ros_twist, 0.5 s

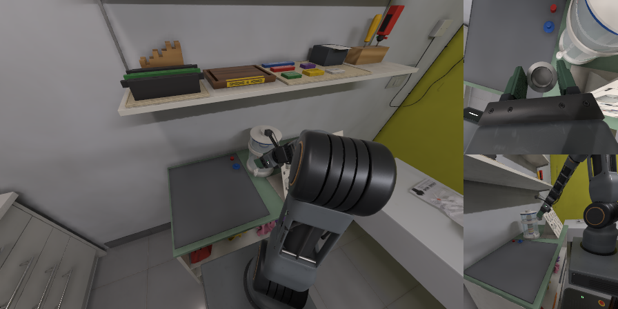R 440 -159 252, 63 25 -73, 37 -93 0, 53. Base. Camera 18 139 744, 69 -25 -68, -33 -94 0

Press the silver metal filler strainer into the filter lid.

twist: {linear: {x: 0.148, y: -0.114, z: 0.138}, angular: {x: -0.01, y: 0.00, z: -0.48}}
gripper: {position: 0.044}
cmd_vel: {linear: {x: 0.000, y: 0.000}, angular: {z: 0.000}}
